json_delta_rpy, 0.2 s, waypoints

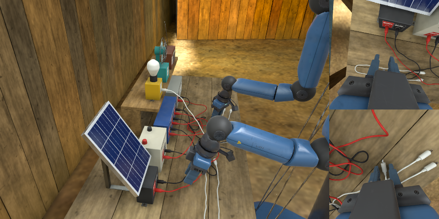R 413 -345 18, 19 -14 -97, -60 -80 0, 28. L 511 223 124, 35 0 -94, 1 -100 0, 28. Base. Camera 482 859 769, 15 -84 -51, -99 -17 -1

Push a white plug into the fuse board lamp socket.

{"right": {"position": {"x": -0.4, "y": 0.8, "z": -1.7}, "grip": 0.00}, "left": {"position": {"x": 0.1, "y": 0.2, "z": -0.1}}, "base": {"forward": 0.1, "left": 0.0, "turn_left": 0.0}}
